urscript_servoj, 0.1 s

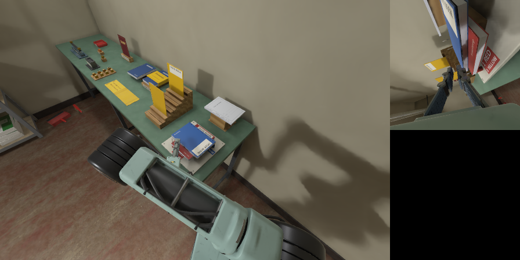R joints -78 71 -7 118 60 -81 107, 412 373 99, 96 23 -13, -15 6 -99, 13. Torso joints 426. Base. Head 16 50. Camera -6 157 758, 62 18 -77, 28 -96 0
servoj([-1.3642, 1.2460, -0.1287, 2.0679, 1.0492, -1.4149, 1.8683])
rq_move(231)
set_torso([0.426])
set_base([0.000, 0.000, 0.0000])
set_head([0.2805, 0.8726])

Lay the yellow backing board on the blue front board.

servoj([-1.3967, 1.1919, -0.1401, 2.1147, 1.0293, -1.3840, 1.7508])
set_base([0.000, 0.000, 0.0002])
set_head([0.2793, 0.8727])
